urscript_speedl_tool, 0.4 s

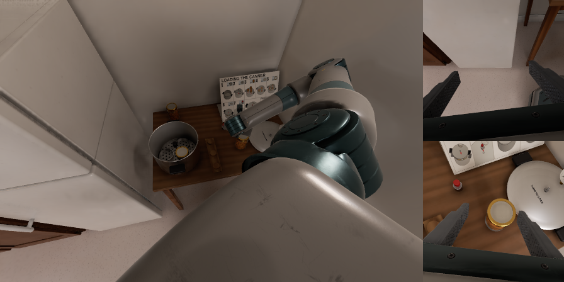R 155 679 535, 23 80 55, 93 -2 -36, 90. L -452 715 -146, -24 75 62, 94 0 35, 128. Base. Head -44 56. Camera 1636, 0 83 56, 100 0 0

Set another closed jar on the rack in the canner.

speedl(in_tool([-0.017, 0.022, 0.052, -0.08, 0.06, 0.16]), a=5) # right
rq_move(76) # right
speedl(in_tool([0.000, 0.000, 0.000, 0.00, 0.00, 0.00]), a=5) # left
rq_move(0) # left
set_base([0.000, 0.000, 0.000])
set_head([0.00, 0.00])
